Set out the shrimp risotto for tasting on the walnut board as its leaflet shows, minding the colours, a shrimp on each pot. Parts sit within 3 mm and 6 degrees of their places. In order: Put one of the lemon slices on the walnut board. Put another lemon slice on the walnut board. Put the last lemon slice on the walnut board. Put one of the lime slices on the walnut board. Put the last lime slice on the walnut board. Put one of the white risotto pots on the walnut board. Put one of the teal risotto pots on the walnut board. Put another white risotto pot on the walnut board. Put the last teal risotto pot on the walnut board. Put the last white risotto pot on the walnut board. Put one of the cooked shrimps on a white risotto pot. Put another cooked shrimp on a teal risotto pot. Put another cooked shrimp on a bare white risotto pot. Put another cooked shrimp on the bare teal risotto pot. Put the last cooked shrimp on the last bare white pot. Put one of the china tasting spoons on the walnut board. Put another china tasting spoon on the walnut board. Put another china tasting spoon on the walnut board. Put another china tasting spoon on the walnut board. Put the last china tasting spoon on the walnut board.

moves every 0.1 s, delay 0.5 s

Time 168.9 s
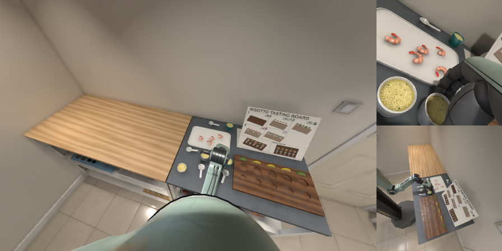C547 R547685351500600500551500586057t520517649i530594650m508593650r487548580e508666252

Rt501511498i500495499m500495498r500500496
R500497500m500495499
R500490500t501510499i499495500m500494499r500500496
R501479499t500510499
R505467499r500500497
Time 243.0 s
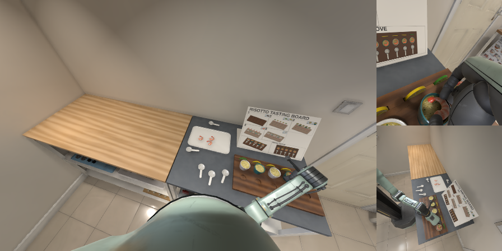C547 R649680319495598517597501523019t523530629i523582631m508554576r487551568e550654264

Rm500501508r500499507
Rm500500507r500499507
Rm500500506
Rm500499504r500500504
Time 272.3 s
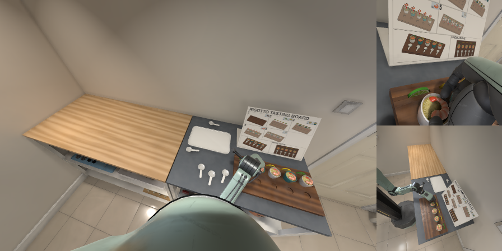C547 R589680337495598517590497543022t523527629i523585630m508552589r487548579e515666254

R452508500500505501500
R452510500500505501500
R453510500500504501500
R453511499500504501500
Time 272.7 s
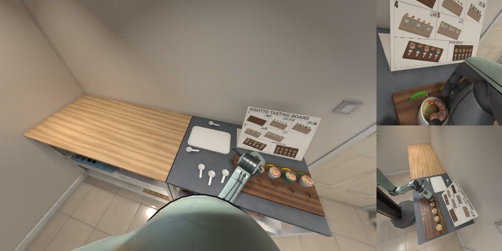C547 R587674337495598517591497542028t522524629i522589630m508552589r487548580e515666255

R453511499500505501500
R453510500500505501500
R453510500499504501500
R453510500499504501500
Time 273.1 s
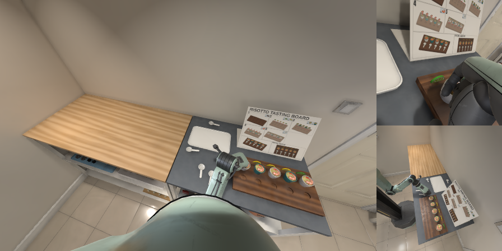C547 R564676337497598517594497534028t522523629i522589630m508552589r487548580e506667247

R455510500500504501500
R464511500500503502500
R475511500499502502500
R487507501
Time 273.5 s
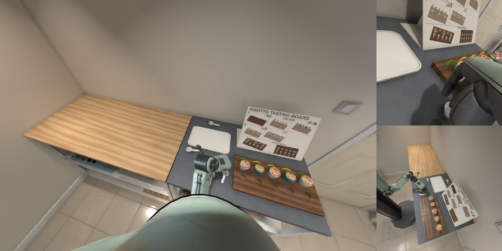C547 R543681337499598518596496527028t522523629i522589630m508552589r487548580e504667239

R496503501
R500501500500500501500
hold
R500500501
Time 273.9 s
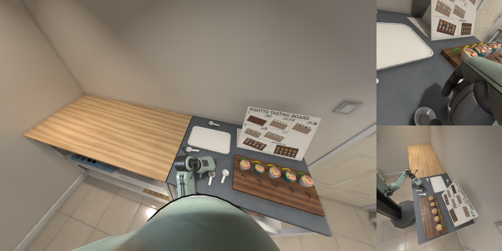C547 R524685337500598518598496521028t522523629i522589630m508552589r487548580e505667238

R503502505500499500500
R507505508
R506508505
R502510501
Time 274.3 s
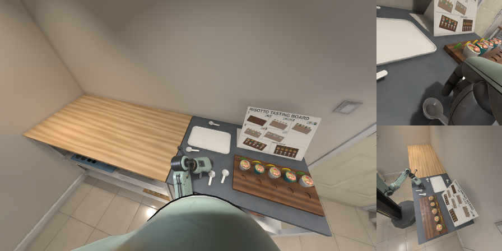C547 R521687337499598518598497520028t522523629i522589630m508552589r487548580e505667239

R500509499
R499508499
hold
R500501501
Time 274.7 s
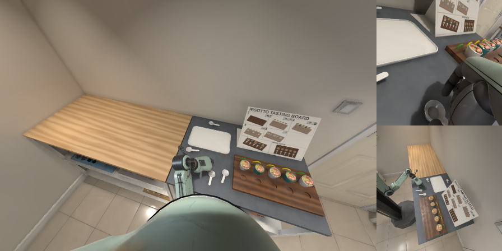C547 R522688339499598517598498520028t522523629i522589630m508552589r487548580e505667240

hold
hold
hold
hold
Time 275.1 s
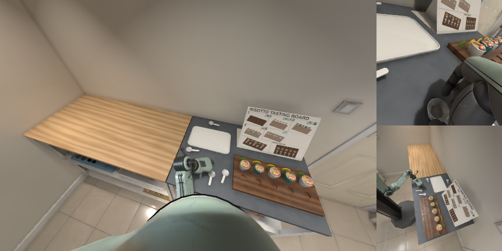C547 R523692339499598517598498520028t522523629i522589630m508552589r487548580e505667238

Rt500503500i500497500
Rt501504500i501495500
Rt501504500
Rt500504500i500495500
Rt500503500i500495500
Rt500503500i501495500
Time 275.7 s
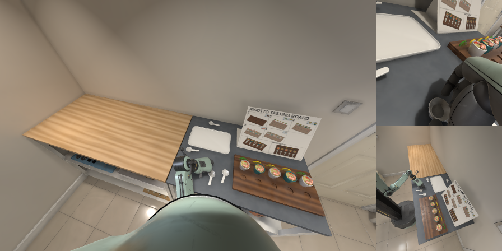C547 R523692339499598518598497520028t522523629i522589630m508552589r487548580e505667238

Rt500501500i500498500
Rt500501499i500497499m500500499r500500499
R500497500t500502499m500500497r500500497
R500489500t501504499i501496499
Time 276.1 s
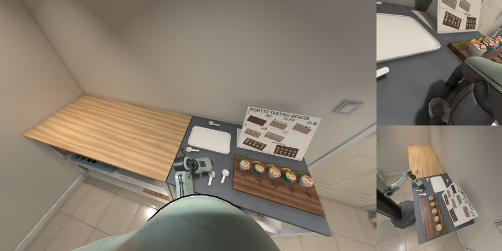C547 R523692339499598518598497520020t522528629i523583630m508552589r487548580e505667238

R503477499t500504499i501495499m500500497r500500497
R510468497t500505498i501494498m500500496r500500497
R522470494501500500500m500500496r500500497
R537480489502501500500t500505498i501493497m500500496r500500497
R546490486t500506498i501492497m500500496r500500497
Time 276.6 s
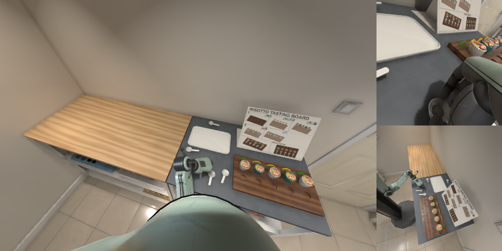C547 R523692339499598518598498520018t522529629i523581630m508552588r487548579e505667238

R548497485502502499500t500507498i501491497m500500496r500501497
R548501485t500508497m500500497r500501497
R548502486502502498500i502490496m500501498
R548502486503502498500t501509496r500501498
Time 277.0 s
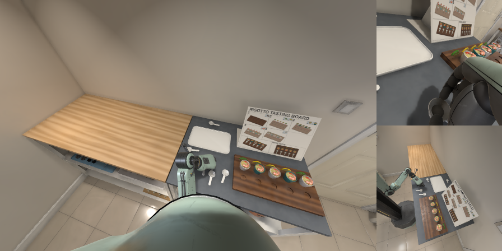C547 R528680338499598519598497521018t522530629i523581631m508552583r487549575e504667241

R548502486t501510496i502489495m500501499
R549502485502502498500m500501499r500501498
R550502485502502498500
R550502485502502499500
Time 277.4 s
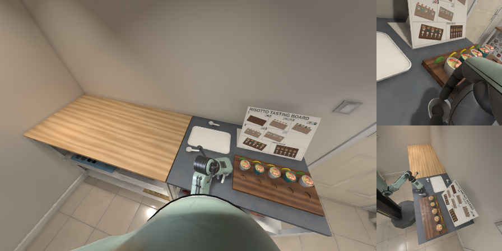C547 R548678331499598521598498519018t522530629i523581631m508552579r487549571e503667237

R550502485503502499500
R550503485502502498500
R551502486502502498500
R551502486502502498500
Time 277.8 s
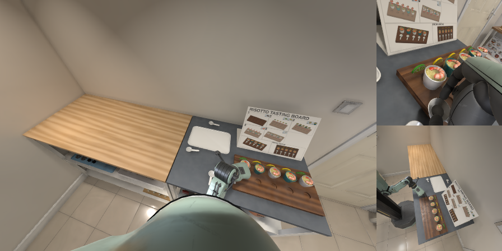C547 R570678325500597524599496517018t522530629i523581631m508554577r487550569e501667238

R551502485502502498500
R551502485502502499500
R550502485502502499500
R550502485502502498500i502488495m500500499r499501499
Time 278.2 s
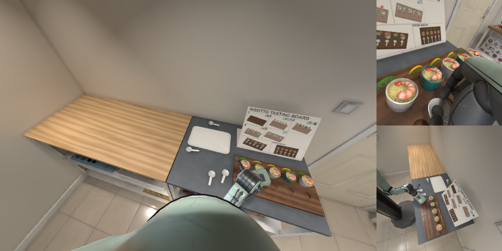C547 R592679318501596527599495515018t522530629i523581631m508554577r487551568e506667244

R551502485502502498500
R550502486502501499500
R550502486502501499500
R551502486502502498500
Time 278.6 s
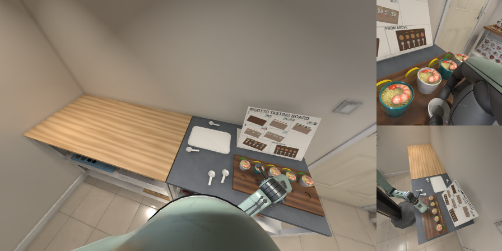C547 R615680312502595530599493512018t522530629i523581631m508554577r487551568e517666249

R550502486502502498500
R544504487502502499500
R532507491
R520509495
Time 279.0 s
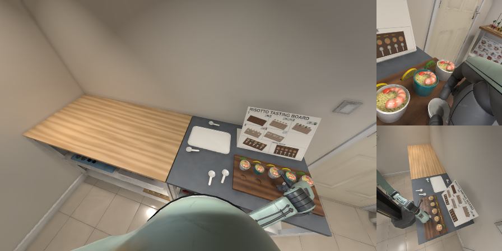C547 R638680305504594533599492511018t522530629i523581631m508554576r486552567e531663252

R509506498
hold
Rt501508497i502490496
Rt500505498i501493497m500500499
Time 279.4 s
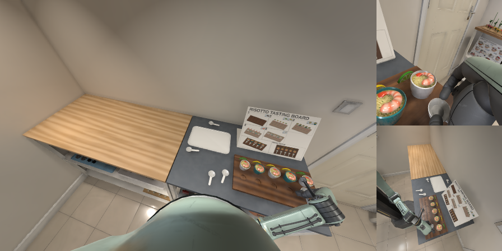C547 R659681299505593536599491509018t522530629i523581631m508554576r486552567e546657252

Rt500504498i501494497
hold
R500503500503501499500
R499506499505503499500
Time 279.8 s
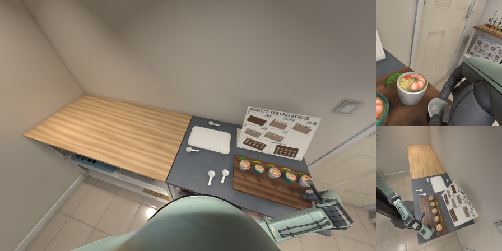C547 R665684297506593536599491508018t522530629i523581631m508554576r486552567e550656252

R499508499504503499500
R500506500
R500505500501500500500
R499503498
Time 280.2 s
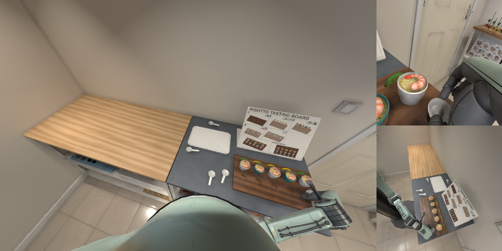C547 R665684298506593536599490508018t522530629i523581631m508554575r486552567e550656252

R499502498496500501500
R500501500490500503500
R501500502487500504500
R501500503487500504500
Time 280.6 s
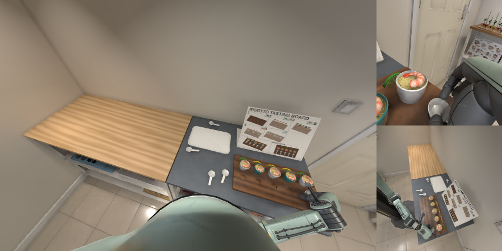C547 R665687298509591541599488504018t522530629i523581631m508554575r486552567e547657251

R501501503490500503500
R501501503495500501500
Rt500505498i501493498
R500501500501500500500i501494498
